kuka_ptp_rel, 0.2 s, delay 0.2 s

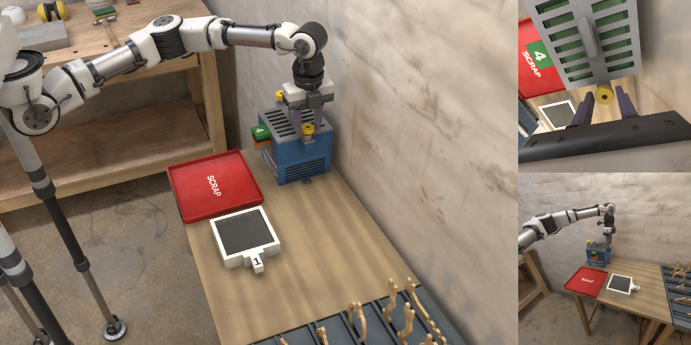R joints -31 99 87 68 -97 -96 -137, 866 -36 183, 0 0 -100, 99 17 0, 39. Torso joints 688. Base. Camera 653 -978 865, 7 76 -65, 99 -14 -6

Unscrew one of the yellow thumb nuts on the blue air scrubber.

PTP_REL {A1 0.06, A2 -0.48, A3 -0.72, A4 -0.07, A5 0.76, A6 -0.49, A7 23.83}
